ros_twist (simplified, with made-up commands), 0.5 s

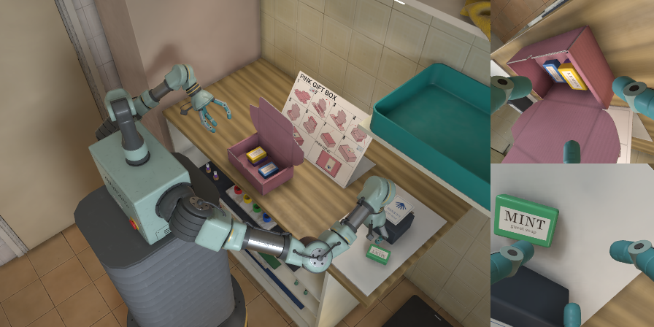R 552 -448 893, 0 1 -100, -12 99 1, 78, tips 0 -47 146, 40 23 147, -40 24 146. L 456 251 967, 18 -65 -74, 6 76 -65, 82, tips 0 49 146, 42 -24 146, -42 -25 147. Base. Camera -220 -846 2191, 38 53 -76, 78 -63 -5

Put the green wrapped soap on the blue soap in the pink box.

right_twist: {linear: {x: 0.019, y: -0.102, z: -0.010}, angular: {x: 0.01, y: 0.00, z: 0.34}}
right_gripper: {position: 0.078}
right_thumb: {thumb_x: 0.000, thumb_y: 0.000, thumb_z: 0.000}
right_index: {index_x: 0.000, index_y: 0.000, index_z: 0.000}
right_middle: {middle_x: 0.000, middle_y: 0.000, middle_z: 0.000}
left_twist: {linear: {x: 0.000, y: -0.001, z: 0.000}, angular: {x: 0.00, y: 0.00, z: 0.00}}
left_gripper: {position: 0.081}
left_thumb: {thumb_x: 0.000, thumb_y: 0.000, thumb_z: 0.000}
left_index: {index_x: 0.000, index_y: 0.000, index_z: 0.000}
left_middle: {middle_x: 0.000, middle_y: 0.000, middle_z: 0.000}
cmd_vel: {linear: {x: 0.000, y: 0.000}, angular: {z: 0.000}}
